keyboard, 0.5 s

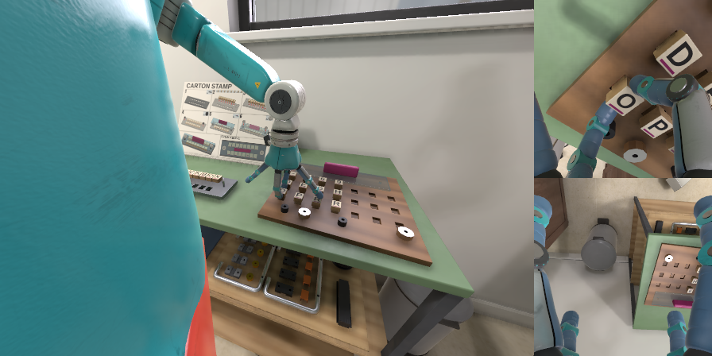R 377 -120 4, -1 100 0, -50 0 87, 126, tips 0 -73 123, 72 0 123, 0 72 123, -72 0 123. L 38 255 377, 0 100 0, 37 0 93, 18, tips 0 17 123, 95 0 110, 0 -15 123, -93 0 111. Base. Head 60 30. Camera 290, 0 50 87, 100 0 0

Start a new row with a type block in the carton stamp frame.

L> a38 r49 w9 x15 index -8 0 5 ring 5 0 5
